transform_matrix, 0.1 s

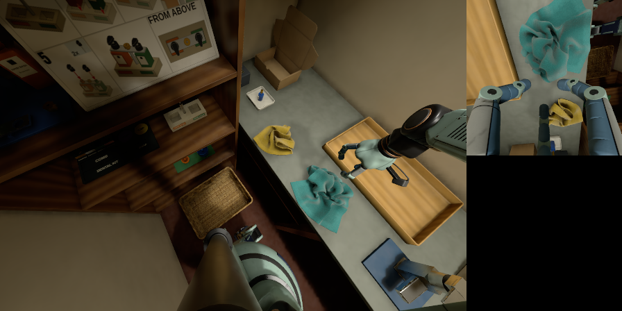R 431 214 1007, -1 1 -100, -82 57 1, 50, tips 0 -33 147, 28 16 146, -29 16 146. Base. Head 62 69. Camera -4 259 1530, 17 32 -93, 88 -47 0
matrix: -0.570 -0.822 -0.011 0.431 -0.822 0.569 0.008 0.214 0.000 0.014 -1.000 1.007; gripper: 0.050; thumb: 0.000 -0.033 0.147; index: 0.028 0.016 0.146; middle: -0.029 0.016 0.146
base: 0.000 0.000 0.000
head: 1.082 1.201

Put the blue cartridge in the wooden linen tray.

thumb: 0.000 -0.034 0.146; index: 0.029 0.016 0.146; middle: -0.028 0.016 0.147
base: -0.001 -0.001 0.011
